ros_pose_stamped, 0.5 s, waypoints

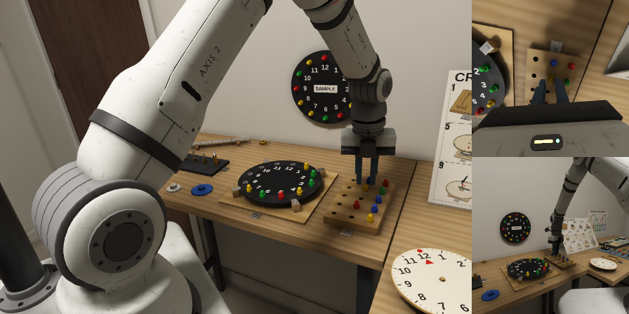R 614 155 53, 0 0 -100, 72 -70 0, 19. Base. Camera 84 -344 475, 35 83 -43, 89 -44 -13
pose: {position: {x: 0.6139, y: 0.1553, z: 0.0529}, orientation: {x: -0.921, y: -0.389, z: 0.001, w: 0.000}}
gripper: {position: 0.0185}
base: {forward: 0.0000, left: 0.0000, turn_left: 0.000}

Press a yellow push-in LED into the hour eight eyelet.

pose: {position: {x: 0.6142, y: 0.1554, z: 0.0415}, orientation: {x: -0.921, y: -0.389, z: 0.001, w: 0.001}}
gripper: {position: 0.0000}
